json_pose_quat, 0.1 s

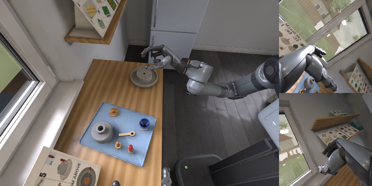R 519 -371 1274, 97 7 -23, 16 -90 41, 40, tips 17 16 124, 26 72 125, 6 72 125, -13 40 67. L 584 47 1273, 14 -99 4, -99 -14 -1, 96, tips 17 13 122, 29 -106 124, 6 -107 125, -18 -107 121. Camera 598 85 1653, -7 -60 -79, -100 10 1
{"right": {"position": [0.519, -0.371, 1.274], "rotation": [0.111, 0.760, 0.194, 0.610], "gripper": 0.040, "thumb": [0.017, 0.016, 0.124], "index": [0.026, 0.072, 0.125], "middle": [0.006, 0.072, 0.125], "ring": [-0.013, 0.040, 0.067]}, "left": {"position": [0.584, 0.047, 1.273], "rotation": [0.471, 0.521, -0.455, 0.548], "gripper": 0.096, "thumb": [0.017, 0.013, 0.122], "index": [0.029, -0.106, 0.124], "middle": [0.006, -0.107, 0.125], "ring": [-0.018, -0.107, 0.121]}}

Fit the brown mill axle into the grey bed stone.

{"right": {"position": [0.537, -0.347, 1.232], "rotation": [0.072, 0.787, 0.231, 0.567], "gripper": 0.030, "thumb": [0.017, 0.021, 0.123], "index": [0.025, 0.069, 0.125], "middle": [0.006, 0.069, 0.125]}, "left": {"position": [0.584, 0.046, 1.273]}}
